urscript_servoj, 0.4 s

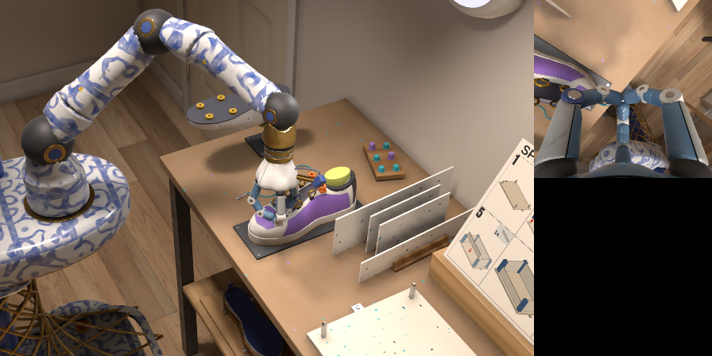R joints -2 46 -63 86 32 68 104, 442 -349 141, -11 -18 -98, -96 -23 14, 4, tips 0 -10 131, 9 4 133, -9 5 132. Torso joints 467. Base. Camera -128 -1460 1313, 34 69 -65, 90 -43 2
servoj([-0.0364, 0.8084, -1.1076, 1.4977, 0.5535, 1.1795, 1.8109])
rq_move(248)
set_thumb([0.000, -0.010, 0.131])
set_index([0.009, 0.004, 0.133])
set_middle([-0.009, 0.005, 0.132])
set_torso([0.467])
set_base([0.000, 0.000, 0.0000])

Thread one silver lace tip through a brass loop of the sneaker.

servoj([0.0812, 0.8403, -1.2304, 1.3609, 0.4784, 1.2472, 1.9274])
rq_move(255)
set_thumb([0.000, -0.005, 0.129])
set_index([0.000, 0.000, 0.126])
set_middle([0.000, 0.000, 0.126])
set_base([0.000, 0.000, 0.0001])
